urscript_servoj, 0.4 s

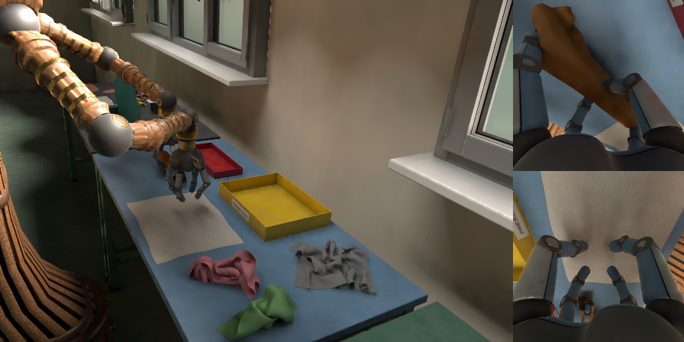R joints 70 61 -109 110 56 -84 -87, 559 -322 88, 0 0 -100, -69 72 0, 60, tips 0 -40 179, 40 0 179, 0 40 179, -39 0 179. L joints 28 64 -107 94 62 -77 -109, 607 25 60, 0 0 -100, 100 -3 0, 14, tips 0 16 176, 119 0 176, 0 -18 176, -119 0 176. Torso joints 486. Base. Camera 44 -1652 808, 48 78 -40, 87 -50 6
servoj([1.2302, 1.0724, -1.9003, 1.9232, 0.9833, -1.4624, -1.5261]) # right
rq_move(177) # right
set_thumb([0.000, -0.040, 0.179]) # right
set_index([0.040, 0.000, 0.179]) # right
set_middle([0.000, 0.040, 0.179]) # right
set_ring([-0.039, 0.000, 0.179]) # right
servoj([0.4966, 1.1156, -1.8593, 1.6410, 1.0773, -1.3431, -1.8983]) # left
rq_move(237) # left
set_thumb([0.000, 0.016, 0.176]) # left
set_index([0.119, 0.000, 0.176]) # left
set_middle([0.000, -0.018, 0.176]) # left
set_ring([-0.119, 0.000, 0.176]) # left
set_torso([0.486])
set_base([0.000, 0.000, 0.0000])

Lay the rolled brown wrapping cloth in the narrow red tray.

set_ring([-0.040, 0.000, 0.179]) # right
servoj([0.4971, 1.1161, -1.8592, 1.6423, 1.0773, -1.3437, -1.8976]) # left
rq_move(255) # left
set_thumb([0.000, 0.007, 0.171]) # left
set_index([0.116, 0.000, 0.177]) # left
set_middle([0.000, -0.002, 0.167]) # left
set_ring([-0.116, 0.000, 0.177]) # left
set_base([0.007, 0.000, 0.0000])
